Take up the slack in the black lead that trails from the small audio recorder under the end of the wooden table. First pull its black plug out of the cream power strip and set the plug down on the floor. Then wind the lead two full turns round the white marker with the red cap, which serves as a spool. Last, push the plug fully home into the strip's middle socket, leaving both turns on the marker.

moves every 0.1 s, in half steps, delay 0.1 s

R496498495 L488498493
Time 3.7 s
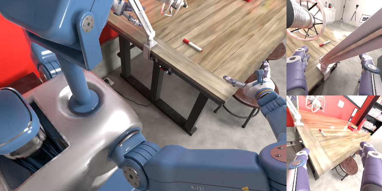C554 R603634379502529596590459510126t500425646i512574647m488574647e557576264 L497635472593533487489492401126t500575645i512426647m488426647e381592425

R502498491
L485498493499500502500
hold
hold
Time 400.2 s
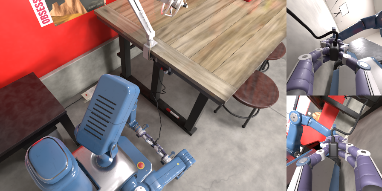C554 R531837377435481574528584546020t500480645i512518646m488517647e563766330 L524836383572513432472416454018t500518645i512482647m488483646e478746419

Rm500484494
Lt500486495i500514495m500513496
Lt500495499i500505499m500504499
Lt500501500i500499500m500499500
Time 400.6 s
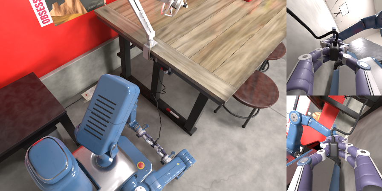C554 R531837377435481574528584546018t500481645i512517646m488516646e563766331 L524836383572513432472416454019t500518645i512482647m488483646e478746419

Lt500503500i500497500m500497500
Lt500505500i500495500m500495500
Lt500517499i500483499m500483499
Lt500517500i500484500m500483500
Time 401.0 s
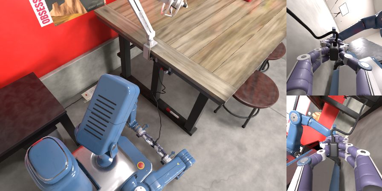C554 R531837377435481574528584546018t500481645i512517646m488517646e563766330 L524836383572513432472416454027t500522646i512478647m488479647e478746419

Lt500512500i500488500m500487500
Lm500495500
hold
hold
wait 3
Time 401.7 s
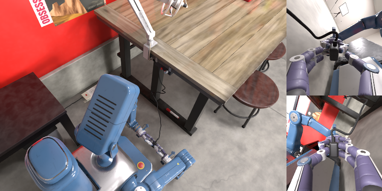C554 R531837377435481574528584546018t500481645i512517646m488517646e563766330 L524836383572513432472416454055t500537646i512464647m488464647e478746419

L496498502
L489496507
L485496513
R498496499498500499500 L480494520
R498496499496500495500 L476492522500498503500
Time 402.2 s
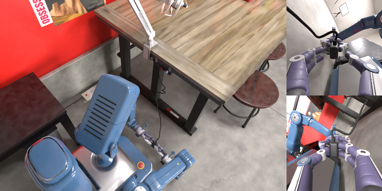C554 R531837377435481574528584546018t500481645i512517646m488517646e563766330 L522835385572513432472416454055t500537646i512464647m488464647e475746422

R500494500494500488500 L474490520499494507500
R500494500489498481500 L474490518499490512500
R500492500486498476500 L477490513498488516500
R498490499484498475500 L485490506498488519500
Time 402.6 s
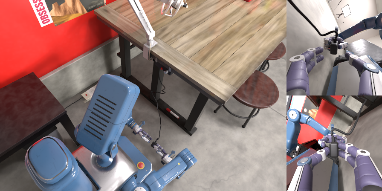C554 R531836377434490574535584542018t500481645i512517646m488517646e564760330 L517834389574516435478414454055t500537646i512464647m488464647e470743426

R500490500484498472500 L489490501497486520500
R500490500482498471500 L491488498497486520500
R497490500480498470500 L495488496496488522500
R497490500480498470500 L498488496494488524500
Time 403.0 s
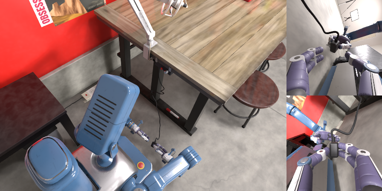C554 R531835377433513573551580532018t500481645i512517646m488517646e566747328 L514832390577526442495411455055t500537646i512464647m488464647e467736427

R496490502482498468500 L501490496494490524500
R498492503482498471500 L502492497493492522500
R498492503480498470500 L504490495493492522500
R496492502480498470500 L504490495492492524500
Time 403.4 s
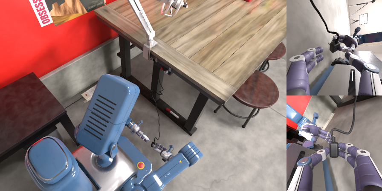C554 R530835378439540568569569521018t500482645i512517646m488517646e561728329 L515831389576537446516410460055t500537646i512464647m488464647e468726422

R494490501482498471500 L506492495492494524500
R496492502482498471500 L508494496492496524500
R496494502482498471500 L511496496492498524500
R496494502484498472500 L512498494493500522500
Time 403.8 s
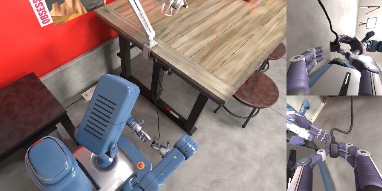C554 R530834378448559562581556514018t500482645i512517646m488517646e553718333 L516830388571546447532411466055t500537646i512464647m488464647e471721418

R494494501486498476500 L513500493492500519500
R494496501489500481500 L515504491495500514500
R497498500493500489500 L514506488498500509500
R497498500496500495500 L513508487499500504500
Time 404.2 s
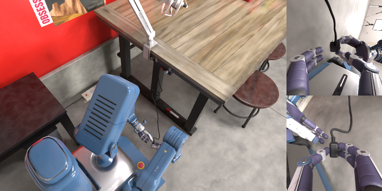C554 R529834378460574554591541510018t500482645i512517646m488517646e537710340 L519831387564553444545415471055t500537646i512464647m488464647e477719409

L510508490
L509506492
hold
hold
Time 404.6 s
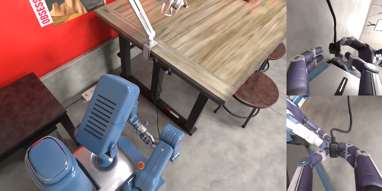C554 R529834378461575553591540509018t500482645i512517646m488517646e536709341 L521832385563554444546416471055t500537646i512464647m488464647e479720407

hold
L508502493t500497500i500502500m500502500
L517506488t500490498i500507499m500507499
L518510486t500496500i500503500m500503500
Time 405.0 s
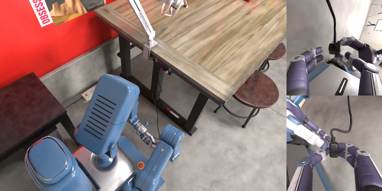C554 R529834378461575553591541509018t500482645i512517646m488517646e536710341 L522833384563553444546416471055t500536646i512464647m488464647e480720406

L514510485t500489498i500509499m500509499
L511506489t500503501i500500501m500499501
L506504492i500499500m500499500
L504502495
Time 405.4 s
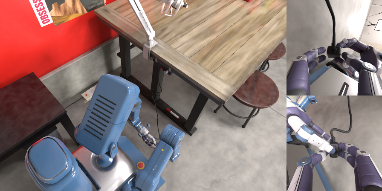C554 R529834378461575553591541509018t500482645i512517646m488517646e536710341 L526835382563554444546416471041t500529645i512470647m488470646e484723401

hold
hold
L498498499
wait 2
Lt500495500i500505500m500505500
hold
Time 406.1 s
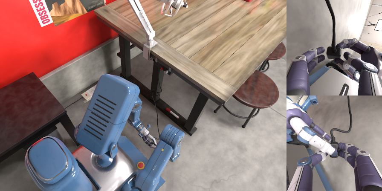C554 R529834378461575553591541509018t500482645i512517646m488517646e536710341 L526835381563554444546416471048t500533646i512468646m488468646e485723401

Lt500495500
Lt500495500i500505500m500504500
Lt500495500i500505500m500504500
Lt500495500i500505500m500504500
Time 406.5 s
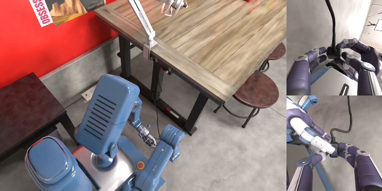C554 R529834378461575553591541509018t500482645i512517646m488517646e536710341 L526835381563554444546416471036t500527646i512474646m488473646e485723401

Lt500495500i500499500m500499500
Lt500489496i500508498m500508498
Lt500477490i500518494m500517494
Lt500469484i500526490m500526490
Lt500471486m500525491
Li500526490m500525491
Lt500471486
Li500525491
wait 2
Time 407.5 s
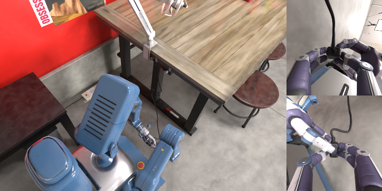C554 R529834378461575553591541509018t500481645i512517647m488517646e536710341 L526835381563554444546416471030t500522645i512476646m488475646e485723401

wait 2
Rt500510496i500491497m500491497
Rt500501500i500499500m500499500
Rt500498500i500502500m500502500
Rt500496500i500504500m500504500
Rt500490500i500511500m500512500
Rt500476499i500522499m500523499
Rt500476500i500525500m500525500
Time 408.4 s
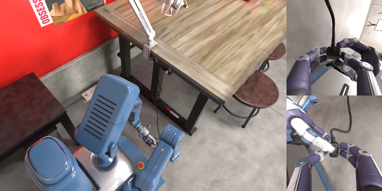C554 R529834378461575553591541509033t500474646i512524647m488524647e536710340 L526835381563554444546416471030t500522645i512476646m488475646e485723401

Rt500483500
Ri500510500
hold
hold
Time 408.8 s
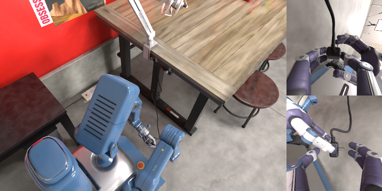C554 R529834378461575553591541509075t500453646i512546647m488546647e536710340 L526835381563554444546416471030t500522645i512476646m488475646e485723401

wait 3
R500498497
R501496496
R502490494
R505484491
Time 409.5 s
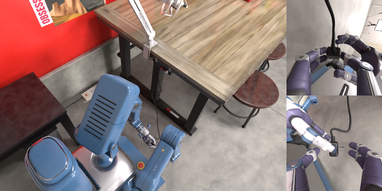C554 R530833378461575553591541509075t500453646i512546647m488546647e537709340 L526835381563554444546416471030t500522645i512476646m488475646e485723401

R509476485
R513470480
R516468477 L492498507502502501500
R517466475 L484496521504506501500
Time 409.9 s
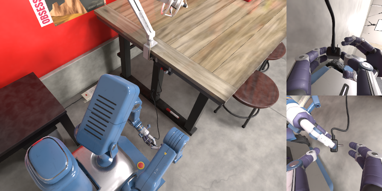C554 R532828374461575553591541509075t500453646i512546647m488546647e540705334 L526835381563554444546416471030t500522645i512476646m488475646e485723401

R516466477 L472496536510510500500
R514468478 L462496549516514499500
R514474485502502501500 L453494560519518502500
R512482497503504502500 L449494569520522503500
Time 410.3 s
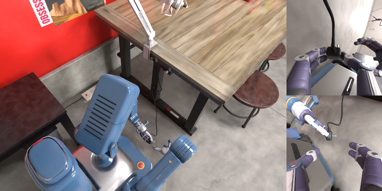C554 R536821370461575554591541509075t500453646i512546647m488546647e545699322 L519835390558558443543419461030t500522645i512476646m488475646e477721410

R516484505505508506500 L445496574523522503500
R521482512508512509500 L441496576524524501500
R526480512511514511500 L442496574523524503500
R529478515513516513500 L442500574523522503500
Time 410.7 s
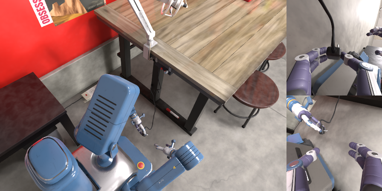C554 R540818371461570560589545505075t500453646i512546647m488546647e550699314 L506835406548568445536427442030t500522645i512476646m488475646e460717423

R531476516515518514500 L441502576525524504500
R532476517515518514500 L441504576525524504500
R531478519513518513500 L444506576523524503500
R527480524513520513500 L442506574523524503500
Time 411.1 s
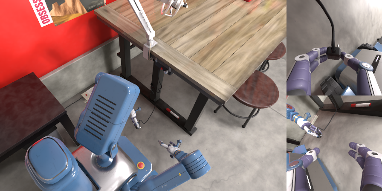C554 R547813375462559571584554499075t500453646i512546647m488546647e557701306 L494836421538577450526439426030t500522645i512476646m488475646e444716431

R522484530515520514500 L442506574525524504500
R517490536515518514500 L441506576525524504500
R515494539515518514500 L441508573523524503500
R513494543516518512500 L441506573523524503500
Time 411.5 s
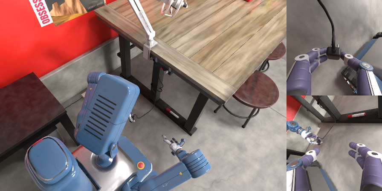C554 R552810384468547582577564493075t500453646i512546647m488546647e558705310 L480839439528586458511454412030t500522645i512476646m488475646e429718436

R513494543516518512500 L441506573525524504500
R513494543515518514500 L441504573525524504500
R513494543515520514500 L439506572523524503500
R511494544515520514500 L438508573523524503500
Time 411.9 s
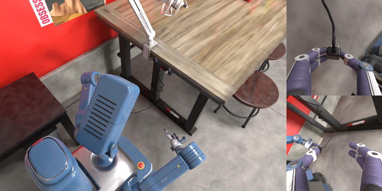C554 R555809392474537589570571491075t500453646i512546647m488546647e557709318 L469840453522592468498468405030t500522645i512476646m488475646e421720437

R511494544515518514500 L439510572522520504500
R513494543515518514500 L439512572520520503500
R511494541515518514500 L439516569518518503500
R509494540513518513500 L440518567518516503500
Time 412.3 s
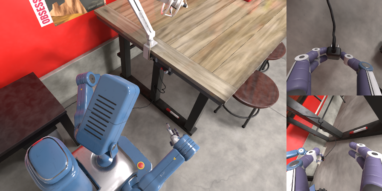C554 R558808403485524596559580490075t500453646i512546647m488546647e552715331 L455845470516597480482483403030t500522645i512476646m488475646e411726439

R509494537511516511500 L439520569516516502500
R510496530511514509500 L439520569516514502500
R507496523509512507500 L440520567516514502500
R504496518506508505500 L439522569516514502500
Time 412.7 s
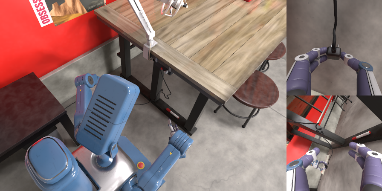C554 R560807411493515599552585490075t500453646i512546647m488546647e547719338 L442850486513599490472494404030t500522645i512476646m488475646e408733441

R501496511505504504500 L440522567514514501500
R500498503502502501500 L445518561513514503500
L450516555513514503500
L460514545512510501500
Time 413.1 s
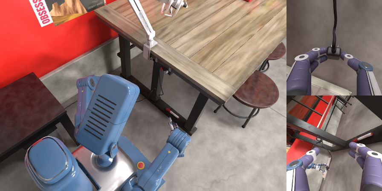C554 R560807412495514599551586491075t500453646i512546647m488546647e546720340 L431854498512599496463501407030t500522645i512476646m488475646e409739442

L467510535510508500500
L475506526507506501500
L485500516504504501500
L494498505
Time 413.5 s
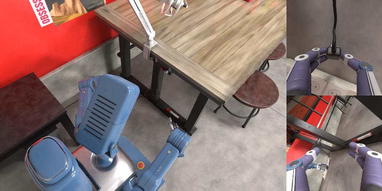C554 R560807412495514599551586491075t500453646i512546647m488546647e546720340 L424857506511599501458506409030t500522645i512476646m488475646e410745443

L498496499502500501500
Li500526490m500525491
hold
hold
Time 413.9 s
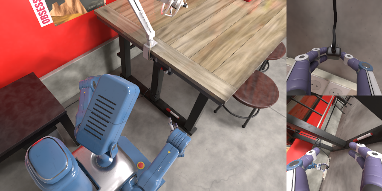C554 R560807412495514599551586491075t500453646i512546647m488546647e546720340 L424857506511599502458507410030t500522645i512476646m488475646e411746443

hold
hold
hold
hold
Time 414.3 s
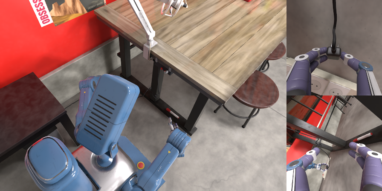C554 R560807412495514599551586491075t500453646i512546647m488546647e546720340 L424857506511599502458507410030t500522645i512476646m488475646e411746443

hold
hold
hold
hold
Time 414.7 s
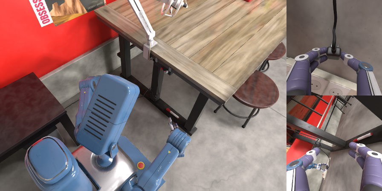C554 R560807412495514599551586491075t500453646i512546647m488546647e546720340 L424857506511599502458507410030t500522645i512476646m488475646e411746443

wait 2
L498498496
L498502496
L498506496
L500506497
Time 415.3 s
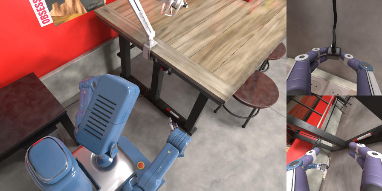C554 R560807412495514599551586491075t500453646i512546647m488546647e546720340 L424858506511599502458506410030t500522645i512476646m488475646e411747443

L500506497
L498508496
L498508499
L498504499
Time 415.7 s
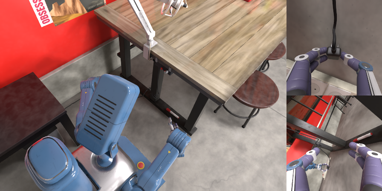C554 R560807412495514599551586491075t500453646i512546647m488546647e546720340 L424860506511599502458506410030t500522645i512476646m488475646e412748444

L500504497
L501502496
L500502497
L498500496
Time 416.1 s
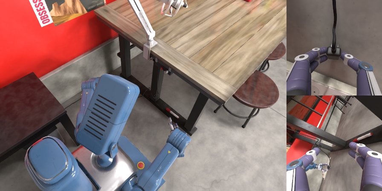C554 R560807412495514599551586491075t500453646i512546647m488546647e546719340 L424862506511599502458507410030t500522645i512476646m488475646e413750444

L498500496
hold
L498498499
L498498499
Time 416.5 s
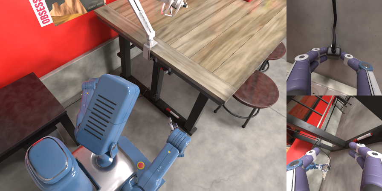C554 R560807412495514599551586491075t500453646i512546647m488546647e546720340 L424863506511599502458506410030t500522645i512476646m488475646e414750444

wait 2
Lt500482493i500516495m500516496
Lt500497499i500503499m500503499
Lt500502500i500498500m500498500
Lt500503500i500496500m500496500
Lt500507500i500494500m500494500
Lt500508500i500494500m500494500
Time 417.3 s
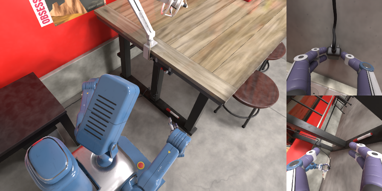C554 R560807412495514599551586491075t500453646i512546647m488546647e546720340 L424863506511599502458507410035t500525645i512473646m488473646e414751444

Li500497500m500497500
Lt500503500m500500501
hold
hold
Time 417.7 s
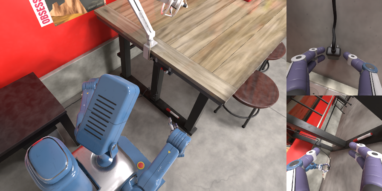C554 R560807412495514599551586491075t500453646i512546647m488546647e546720340 L424863506511599502458507410046t500532645i512469646m488469647e414751444

hold
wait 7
R498500496502498494500t500509500i500491500m500491500 L498476496t500496500i500504500m500506499
R498502493504496488500t500512500i500488500m500488500 L499454494
R497504490506492479500t500512500i500488500m500488500 L502430494t500496500i500504500
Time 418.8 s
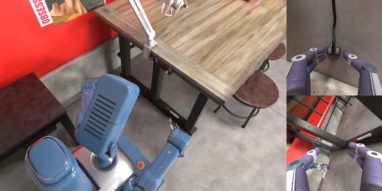C554 R560807412494513599553584492068t500457646i512542647m488542647e546720339 L424861506511599502458507410043t500531645i512470646m488471647e413750444

R496506489507490475500t500502500i500499500m500498500 L508424486497502500500t500496500i500504500m500504500
R495508486508488471500t500509498i500493499m500493499 L528434464486508502500t500496500i500504500
R495510484510488467500t500504499i500497499m500497499 L548452438479512504500t500498500i500501500m500501500
R496510482511488466500t500512498i500490499m500491499 L560460425477516507500t500488497i500509498m500509498
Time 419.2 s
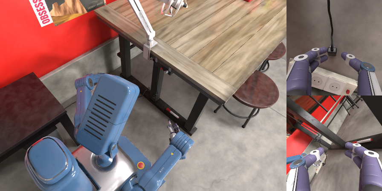C554 R559809409489509599569573501050t500467645i512534647m488533646e551723338 L429847501510599496454501411033t500526645i512475646m488476646e407738442

R496508482511488466500t500502500i500498500m500498500 L566460422478520508500t500496499i500503499m500503499
R495508484511488466500t500509498i500493499m500493499 L569460424481522511500t500487496i500510497m500510497
R495508484511488466500t500495502i500502501m500502501 L570462425487522513500t500505502i500498501m500496501
R498508483510488467500 L574464431495522514500
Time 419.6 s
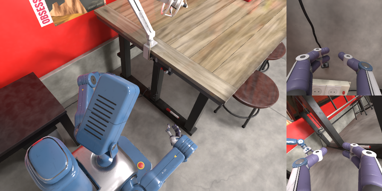C554 R558811406482504598584553513036t500474644i512528646m488528646e556728335 L443839486501598482442486420018t500517643i512481644m488483644e413729440

R498506483511488466500t500493502 L578464432502524514500i500495502m500494502
R496506482513488467500t500497500 L581468434509526515500
R496506482513490467500i500501500 L583476435513524513500t500501500
R495508484513490467500 L586484435520524510500
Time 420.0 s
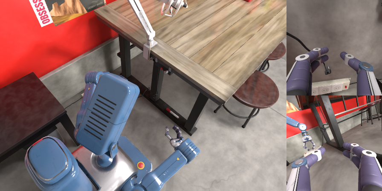C554 R558813402474501597593529524045t500468646i512531647m488530647e560732332 L460833472487598486430481431030t500524645i512477646m488477646e428718436

R497508485513490467500 L586492435522524507500
R497508485514488465500 L587502436525524504500
R497506485511488466500 L587512441526522500500
R497506485511490466500 L590520446525520494500
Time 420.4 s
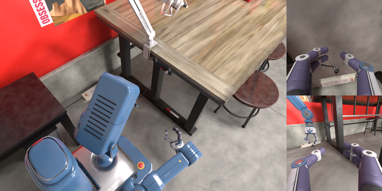C554 R557815399467499594594502533046t500468645i512531647m488531647e563735329 L478832459480598507420487441030t500524645i512477646m488477646e451709423

R497506485513490467500 L592526453523516487500
R497508485513488467500 L595530459518512483500
R495508484513488467500 L599532468515510481500
R495508484513488467500 L601532477512506479500
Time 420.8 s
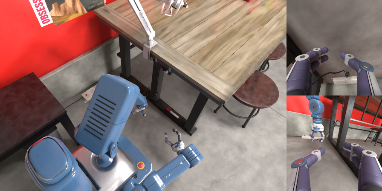C554 R556817396459499591589476540046t500468645i512531647m488531647e565738327 L498838451488596524414502449030t500524645i512477646m488477646e473710407

R498508483514488465500 L602530483508502476500
R497508485513488467500 L600524489506500476500
R497508485513488467500 L603522494504498475500
R497508485513490467500 L604518500502496474500
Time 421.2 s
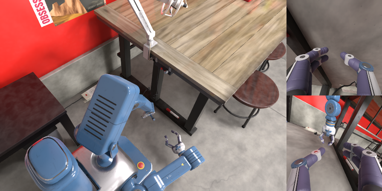C554 R555819392451501587576451543046t500468645i512531647m488531647e567739325 L520844448502595530415517451030t500524645i512477646m488477646e484719399

R497508485513490467500 L604514502501494473500
R497508485513488467500 L605508508498492473500
R497508485513488467500 L603502514496490472500
R495508484513488467500 L599496519496488472500
